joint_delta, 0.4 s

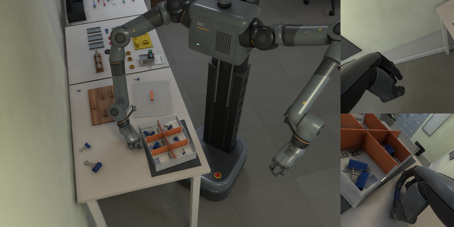R joints 61 53 -122 76 24 18 44, 519 -214 -2, 0 0 -100, 39 92 0, 10, tips 17 28 107, 26 64 108, 6 44 69, -13 40 61. L joints 29 117 -60 119 111 -17 -11, 462 470 261, -1 -1 -100, -96 28 0, 15, tips 17 -31 123, 25 -63 125, 6 -63 125, -13 -41 67. Torso joints 782. Base. Camera 1275 521 1383, -56 -37 -74, -53 85 -3

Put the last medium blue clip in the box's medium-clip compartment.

R550546480571481484525497t500502499i499496500m500500497r500501498 L500500500500501500499501t500500500i500500500m500500500r500500500 B500500500
